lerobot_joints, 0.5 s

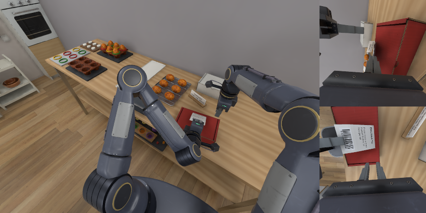R joints -31 42 -19 74 -7 71 -69, 537 -80 1015, 0 0 -100, 100 -4 0, 20. L joints -2 57 49 131 44 -93 -144, 456 1 992, 93 -4 -37, -37 2 -93, 0. Torso joints 515. Base. Camera 46 30 1527, 61 25 -75, 38 -93 0
{"right_j1.pos": -31.0, "right_j2.pos": 42.5, "right_j3.pos": -18.7, "right_j4.pos": 74.0, "right_j5.pos": -6.9, "right_j6.pos": 70.8, "right_j7.pos": -68.5, "right_grip.pos": 18, "left_j1.pos": -2.2, "left_j2.pos": 57.1, "left_j3.pos": 49.2, "left_j4.pos": 131.3, "left_j5.pos": 44.1, "left_j6.pos": -93.5, "left_j7.pos": -143.6, "left_grip.pos": 0, "t1.pos": 515.5, "forward.pos": 0.0, "left.pos": 0.0, "turn_left.pos": 0.0}

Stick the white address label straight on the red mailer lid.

{"right_j1.pos": -35.6, "right_j2.pos": 51.5, "right_j3.pos": -18.0, "right_j4.pos": 70.6, "right_j5.pos": -4.5, "right_j6.pos": 67.1, "right_j7.pos": -62.3, "right_grip.pos": 18, "left_j1.pos": -3.4, "left_j2.pos": 62.6, "left_j3.pos": 45.1, "left_j4.pos": 132.1, "left_j5.pos": 39.6, "left_j6.pos": -97.2, "left_j7.pos": -139.8, "left_grip.pos": 1, "t1.pos": 515.4, "forward.pos": 0.0, "left.pos": -0.1, "turn_left.pos": 0.0}
